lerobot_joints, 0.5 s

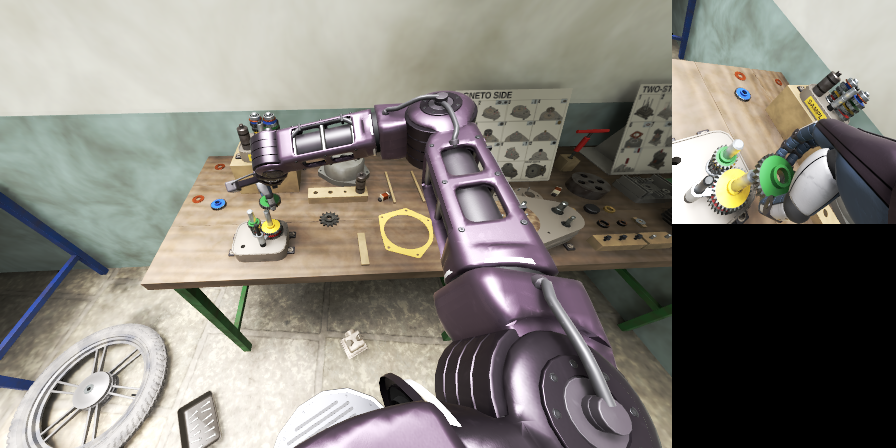R joints 101 35 -108 98 60 -63 75, 582 -102 159, 0 0 -100, 100 -2 0, 42, tips 12 11 104, 20 65 105, 5 66 105, -8 35 48, -18 35 43. Torso joints 663. Base. Head -29 49. Camera 120 -40 561, 58 -31 -75, -48 -88 0
{"j1.pos": 100.6, "j2.pos": 35.4, "j3.pos": -108.5, "j4.pos": 98.4, "j5.pos": 60.1, "j6.pos": -62.6, "j7.pos": 75.2, "grip.pos": 52, "thumb_x.pos": 12.1, "thumb_y.pos": 10.7, "thumb_z.pos": 104.5, "index_x.pos": 20.1, "index_y.pos": 64.9, "index_z.pos": 105.4, "middle_x.pos": 4.5, "middle_y.pos": 65.7, "middle_z.pos": 104.9, "ring_x.pos": -8.1, "ring_y.pos": 35.1, "ring_z.pos": 47.5, "little_x.pos": -18.3, "little_y.pos": 35.1, "little_z.pos": 43.2, "t1.pos": 662.9, "forward.pos": 0.0, "left.pos": 0.0, "turn_left.pos": 0.0, "pan.pos": -28.5, "tilt.pos": 48.7}

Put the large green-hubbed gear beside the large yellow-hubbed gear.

{"j1.pos": 97.3, "j2.pos": 32.7, "j3.pos": -108.5, "j4.pos": 96.7, "j5.pos": 57.3, "j6.pos": -62.1, "j7.pos": 78.1, "grip.pos": 34, "thumb_x.pos": 14.3, "thumb_y.pos": 39.6, "thumb_z.pos": 97.5, "index_x.pos": 19.0, "index_y.pos": 49.9, "index_z.pos": 102.4, "middle_x.pos": 4.4, "middle_y.pos": 52.3, "middle_z.pos": 101.0, "ring_x.pos": -9.1, "ring_y.pos": 36.2, "ring_z.pos": 46.5, "little_x.pos": -17.9, "little_y.pos": 34.4, "little_z.pos": 43.8, "t1.pos": 663.0, "forward.pos": 0.0, "left.pos": -0.1, "turn_left.pos": 0.0, "pan.pos": -28.5, "tilt.pos": 48.7}
